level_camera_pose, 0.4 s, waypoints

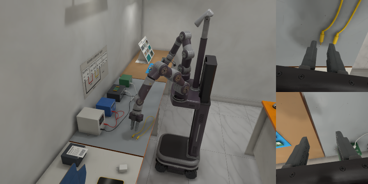R 273 909 2043, -41 90 10, -25 0 -97, 60. L -11 1002 1186, -13 96 -24, 87 0 -49, 25. Base. Camera 1869, 1 50 87, 100 -2 0
R568727761459590510475500403060 L497751547487596476587500451025 B500500500

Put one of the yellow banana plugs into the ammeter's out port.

L496763545488596476589500454025
